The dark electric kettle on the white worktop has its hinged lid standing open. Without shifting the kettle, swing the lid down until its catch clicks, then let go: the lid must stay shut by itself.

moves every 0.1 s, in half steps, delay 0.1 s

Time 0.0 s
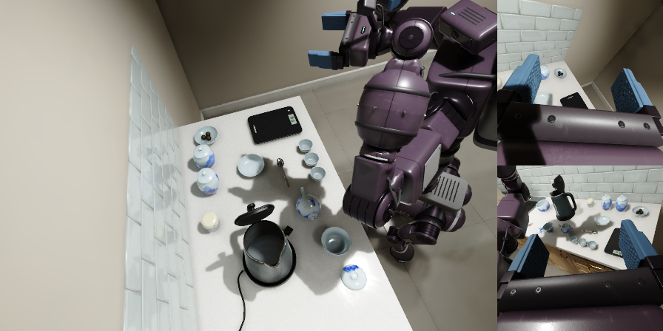C557 R584632484429510431431505572094e629699565 L522598391409513540537478590094e549659319

hold
L496508496494498497500
L487522489483498492500
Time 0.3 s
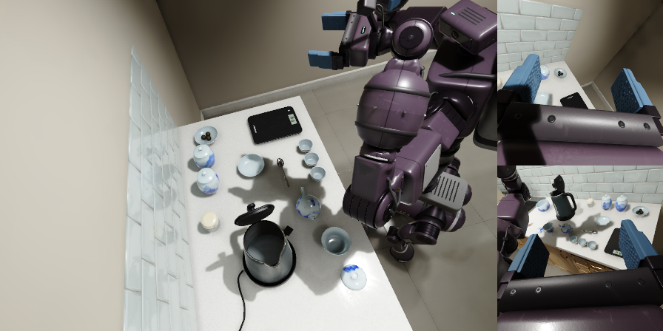C557 R584632484429510431431505572094e629699565 L522598391409513540537479590094e549659319

L476540480473496486500
L467554473466494483500
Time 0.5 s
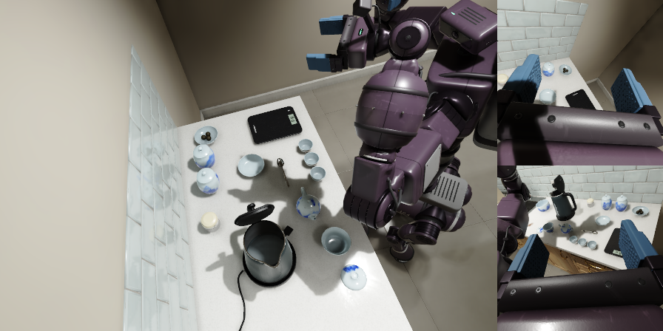C557 R584632484429510431431505572094e629699565 L520602389410522537535486593094e549660319

L463562469464494481500
L463562469466494483500
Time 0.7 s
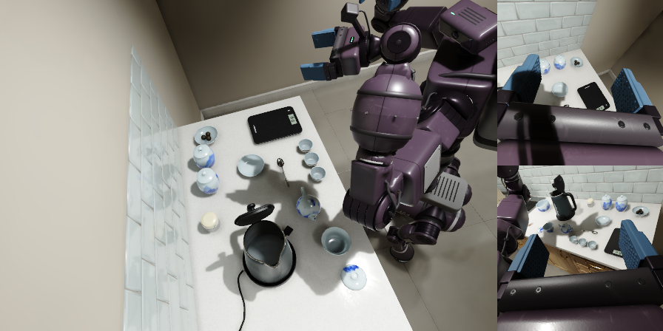C557 R584632484429510431431505572094e629699565 L516609386411532532532496595094e549662318

L463562469466494483500e513516487
L463560467464494483500e524508476
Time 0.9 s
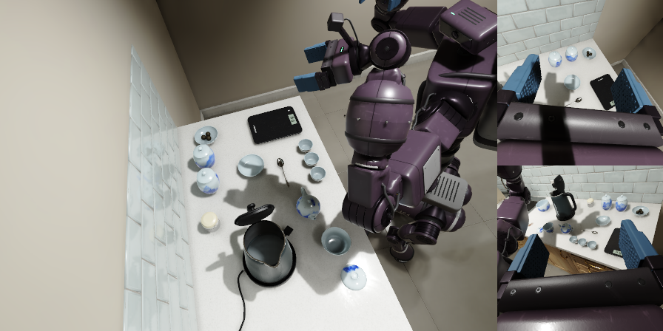C557 R584632484429510431431505572094e629699565 L512615383412541526531506595094e550664317

L465560465464494481500e528498475
L465560467464494481500e528498479
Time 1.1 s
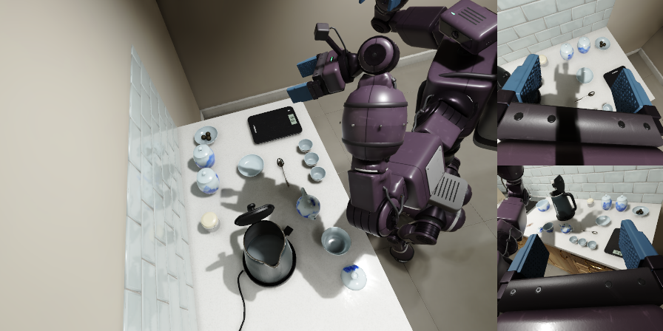C557 R584632484429510431431505572094e629699565 L509622379415549518530516594094e553665315

L463560467466494483500e524498482
L465558467466494483500e524492482
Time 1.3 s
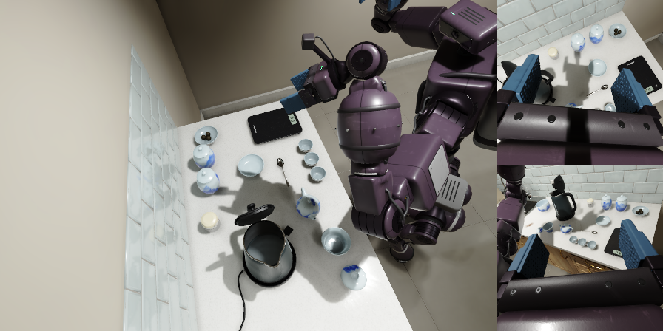C557 R584632485429510431431505572094e629699565 L506626376417555512529524593094e554664314

L465558465464494483500e524490482
L465558465464494483500e515490491
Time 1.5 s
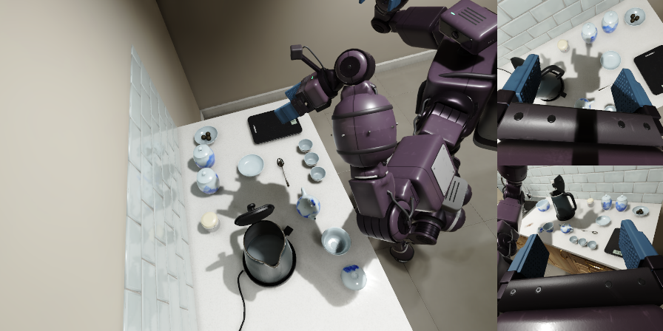C557 R584632484429510431431505572094e629699565 L502633373420561504529533590094e557664312

L465558465466494483500
L467556465466494483500
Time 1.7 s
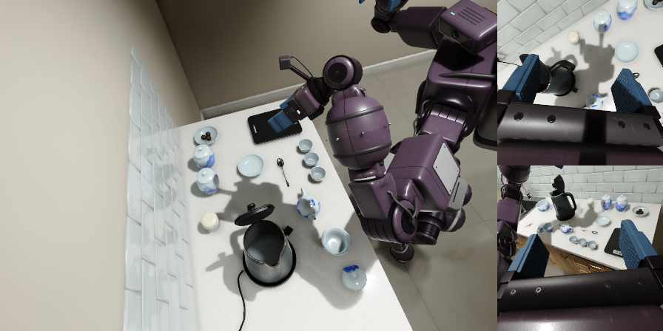C557 R584632484429510431431505572094e629699565 L498640368425566492530544585094e559663310

L466558463464494481500
L464556463464494481500
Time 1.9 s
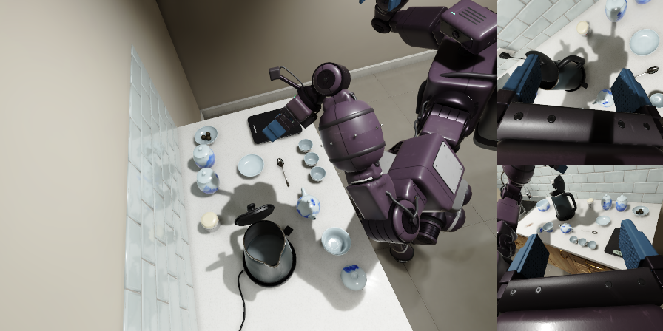C557 R584632484429510431431505572094e629699565 L494646364430569482531553579094e560662309

L466556461466494483500
L468554461466494483500
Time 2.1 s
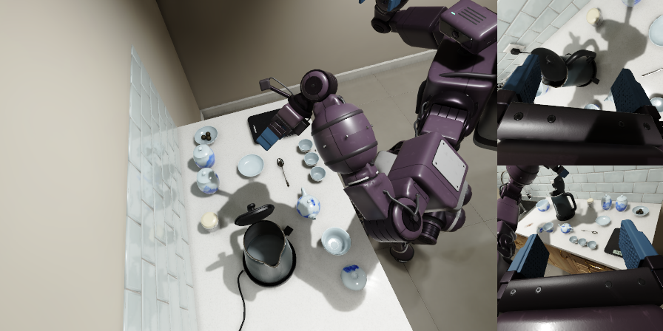C557 R584632484429510431431505572094e629699565 L491652360435570472533560573094e561661309

L468554459466494483500
L468552459464496483500
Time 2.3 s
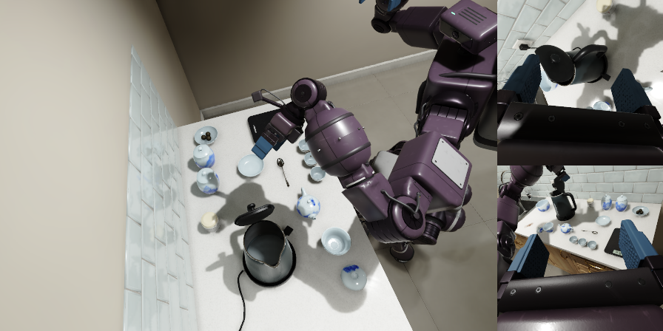C557 R584632484429510431431505572094e629699565 L487658356440570462536566565094e561659309

L472546458466496483500
L481532464468494485500
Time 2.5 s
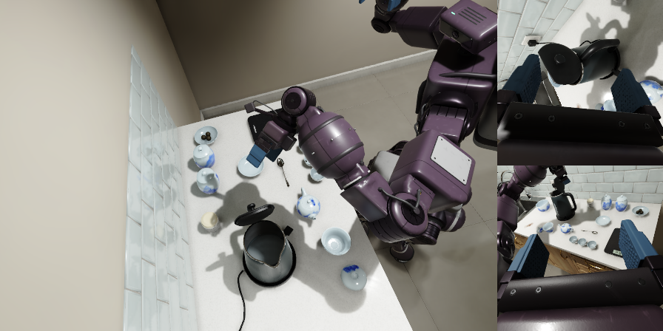C557 R584632484429510431431505572094e629699565 L485662352444569454539571559094e561658309

L490518475477496488500
L497508490487498495500
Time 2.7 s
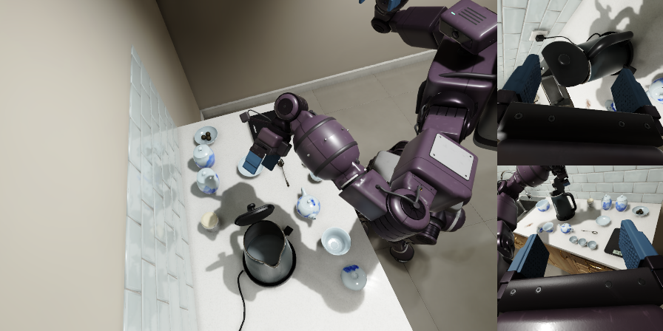C557 R584632484429510431431505572094e629699565 L483665348449566445542575551094e561654310

hold
hold
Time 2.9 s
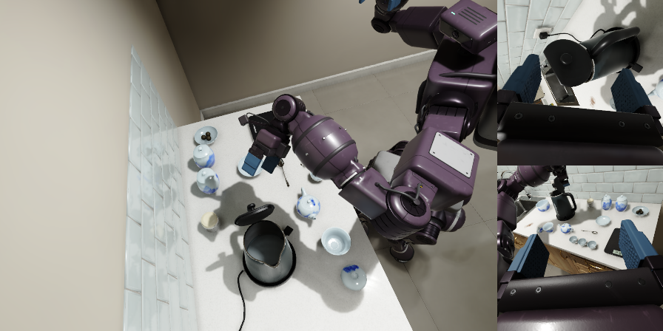C557 R584632484429510431431505572094e629699565 L483665348450565444542576550094e561654310

L498502496500500498460
L488514477491498495460
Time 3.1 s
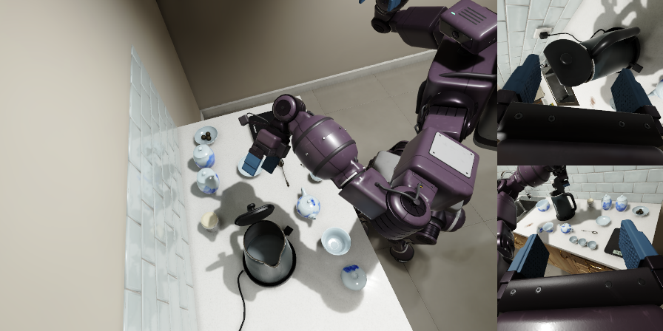C557 R584632484429510431431505572094e629699565 L483665348450565444542576550094e561654310

L476528454481496492460
L468538437477496488500
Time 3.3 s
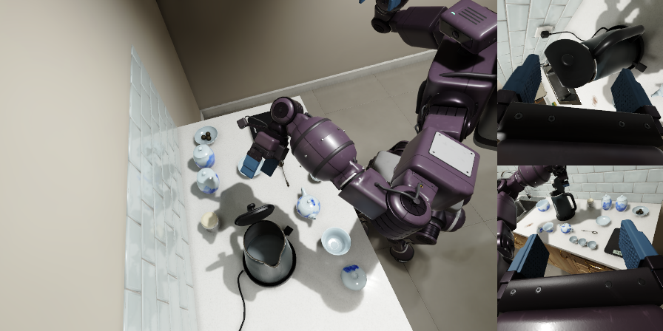C557 R584632484429510431431505572094e629699565 L481668343452563439544577546090e561653310

L467538431477494488460
L474534436477494488469
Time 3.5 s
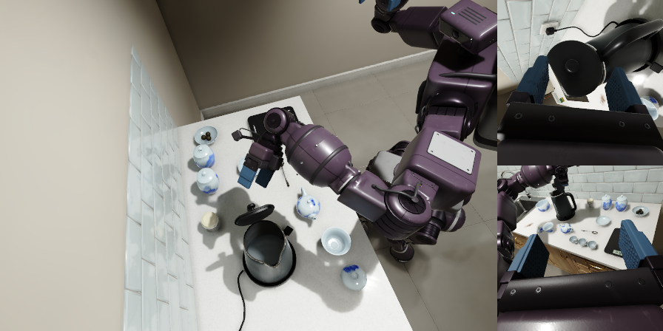C557 R584632484429510431431505572094e629699565 L477672336457560433547579540061e562653310

L481528448477496490500
L487520463485498493500
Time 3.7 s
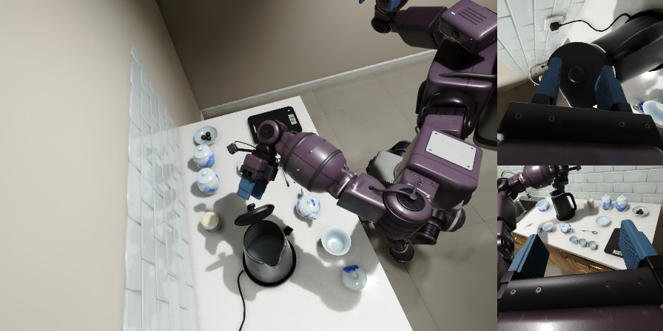C557 R584632484429510431431505572094e629699565 L476675332460557429549580536044e562652310

L492514475494498499460
L497508486500500500460
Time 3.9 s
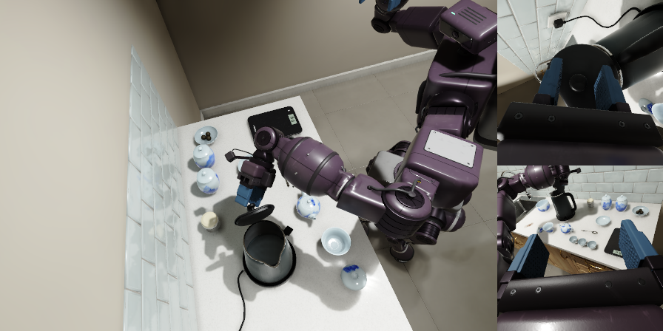C557 R584632484429510431431505572094e629699565 L474677328461554426550580532030e562652310

L499504494500500500470
hold
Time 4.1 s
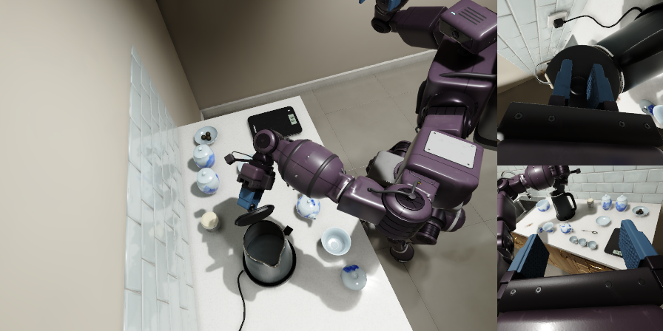C557 R584632485429510431431505572094e629699565 L474677327461554426550580533022e562652310

hold
L498500498
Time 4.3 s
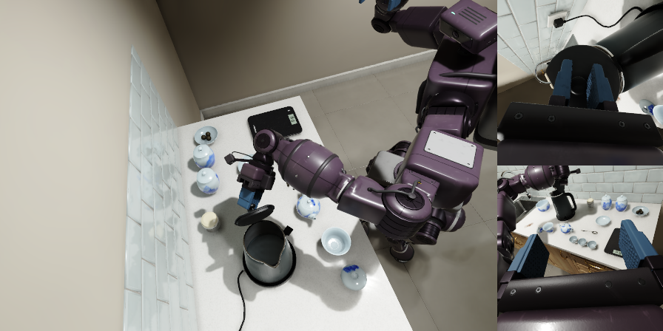C557 R584632485429510431431505572094e629699565 L474677327461554426550580533022e562652310

hold
L498500498502502500500
L501500492510502503500
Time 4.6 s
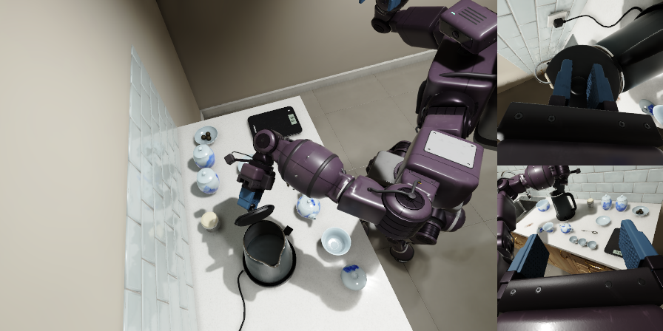C557 R584632485429510431431505572094e629699565 L474677327461555426550580533022e562653310

L505498486521502508500
L506498479531500511500
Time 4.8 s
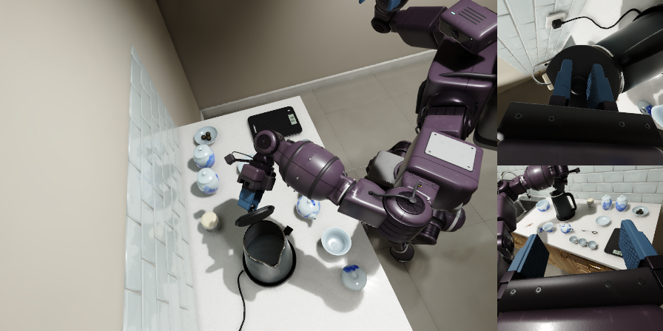C557 R584632485429510431431505572094e629699565 L475677326459558430548579538022e563658308

L508498475535500513500
L508500475538502515500
